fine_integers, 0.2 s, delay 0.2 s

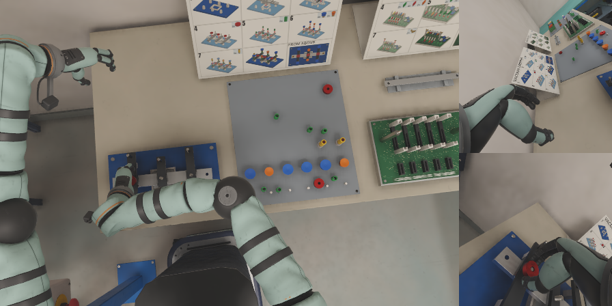R 439 143 63, 0 0 -100, 99 -11 0, 28, tips 12 19 104, 20 59 105, 5 59 105. L 662 125 296, 0 0 -100, -49 87 0, 50, tips 13 -8 105, 20 -71 106, 5 -71 106. Base. Camera 308 -125 1042, 17 -2 -99, -15 -99 0
43871,14269,6327,23397,20911,-20,2783,1229,1870,10442,1980,5879,10527,513,5948,10507,66173,12487,29571,-7928,30370,-40,4999,1263,-806,10463,2034,-7063,10551,541,-7068,10565,0,0,0

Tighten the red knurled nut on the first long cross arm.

43833,14073,6214,12207,28943,-112,3095,1218,1739,10438,1976,6141,10527,513,6110,10502,66211,12321,29568,-7927,30371,-30,5002,1267,-783,10464,2032,-7118,10550,539,-7121,10566,-1,1,1
